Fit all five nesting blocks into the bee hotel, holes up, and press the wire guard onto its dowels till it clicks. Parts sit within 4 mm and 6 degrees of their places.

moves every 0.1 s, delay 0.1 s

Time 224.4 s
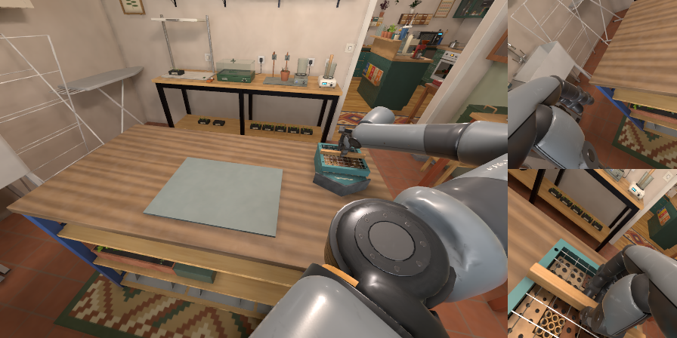C540 R590603405498600504519496598008t517535623i525559625m506560624r486543556e601531295 L366555272500600500568500427096t517513622i529394623m506393625r482393621e383560184 E458540

hold
hold
R501504502t505526489i499484494m500488495
R501507501t507536482i498479491m500484492
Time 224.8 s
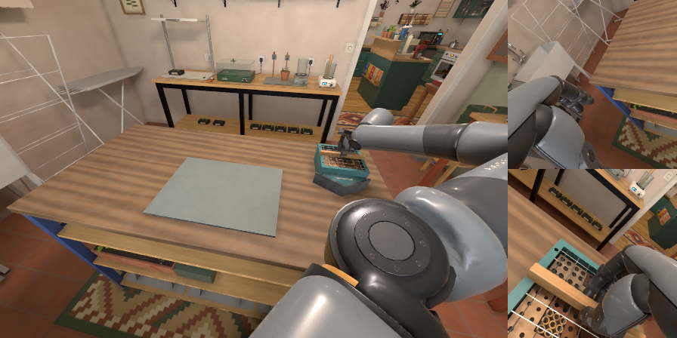C540 R590604405498600504519496598008t517535623i525559625m506560624r486543556e601531295 L366555272500600500568500426096t517513622i529394623m506393625r482393621e383560184 E458540

R501509501t507537480i498478490m500483491e501494492
R501511502t507538480i498477490m500482491e500493494
R501513502e501496494
R501517502
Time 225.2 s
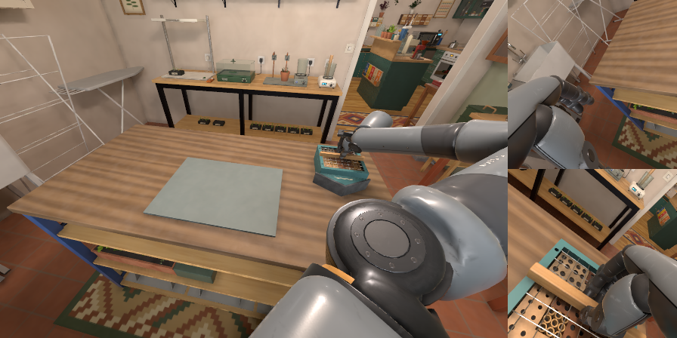C540 R590606405498600505519495598007t517535623i525559625m506559624r486543556e600530297 L366555273500600501568500427096t517513622i529394623m506393625r482393621e383560185 E458540

R502521502
R502524502t506538479m500481490
R502524502
R501524502 L502501507
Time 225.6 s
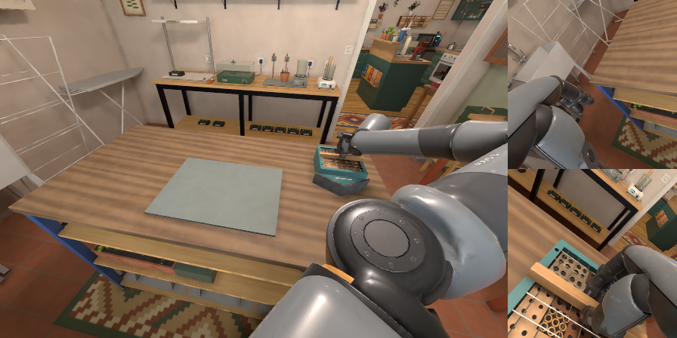C539 R590607406498600507519494598007t516536623i525559625m506560624r486543556e600530300 L366555273500600501568501426096t517513622i529394623m506393625r482393621e384560186 E458540

hold
hold
R502516503
R502510503
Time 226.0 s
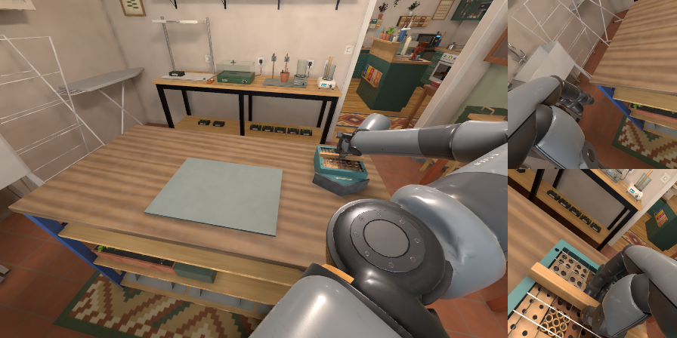C539 R590606406498600507519494598007t516536622i525559625m506560624r486543556e600530300 L366555273500600501568501426096t517513622i529394623m506393625r482393621e384560186 E458540

R501505503
R502501502 L502500506
R502500502
R501500502
